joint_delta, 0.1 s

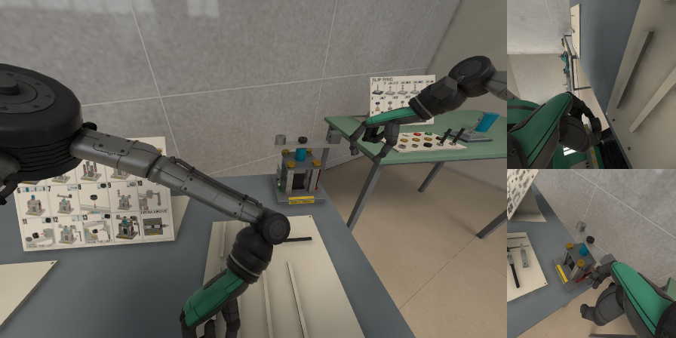R joints 117 51 -94 69 120 -69 -24, 636 -249 973, -13 14 -98, 73 69 0, 38, tips 15 20 124, 24 73 126, 6 73 125, -9 40 66, -22 39 59. L joints 126 16 -127 114 143 -97 159, 235 88 830, -75 -13 -65, 17 -98 0, 12, tips 15 -28 124, 16 -66 125, 6 -44 65, -10 -42 58, -22 -41 52. Torso joints 156. Base. Head 6 21. Camera 202 10 1212, 82 10 -57, 10 -99 -3

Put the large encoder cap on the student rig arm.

R498496502495504493491499t501500500i500501500m500500500r500500500l500500500 L503501502501494496492488t500492498i501508498m500500500r500500501l500500500 B500500500
